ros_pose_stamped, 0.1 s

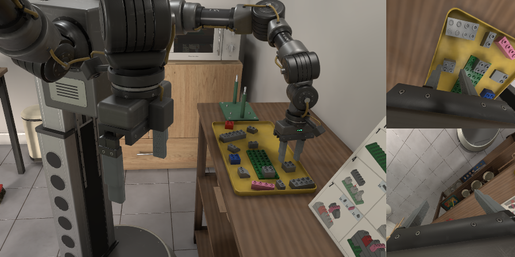R 429 -467 322, 0 0 -100, 0 100 0, 110. L 596 129 51, -1 0 -100, -79 -61 1, 42. Base. Camera 646 -823 603, -32 83 -46, 92 38 4
right_pose: {position: {x: 0.4292, y: -0.4673, z: 0.3219}, orientation: {x: 0.000, y: -1.000, z: 0.000, w: 0.000}}
right_gripper: {position: 0.1100}
left_pose: {position: {x: 0.5964, y: 0.1287, z: 0.0507}, orientation: {x: 0.898, y: -0.441, z: -0.002, w: 0.003}}
left_gripper: {position: 0.0415}
base: {forward: 0.0000, left: 0.0000, turn_left: 0.000}

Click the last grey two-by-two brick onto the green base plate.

right_pose: {position: {x: 0.4287, y: -0.4682, z: 0.3218}, orientation: {x: 0.000, y: -1.000, z: 0.000, w: 0.000}}
left_pose: {position: {x: 0.5989, y: 0.1328, z: 0.0476}, orientation: {x: 0.899, y: -0.438, z: 0.000, w: 0.000}}
